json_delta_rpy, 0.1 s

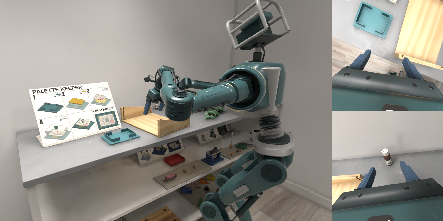R 669 -267 129, 85 -15 -51, -20 -98 -4, 69. L 449 257 165, 41 -9 -91, -21 -98 0, 90. Base. Camera -103 1093 447, 48 -83 -27, -87 -50 0

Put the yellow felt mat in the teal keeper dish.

{"right": {"position": {"x": -12.1, "y": -0.1, "z": 2.3}, "rotation": {"roll": 6.2, "pitch": 0.8, "yaw": -2.8}}}
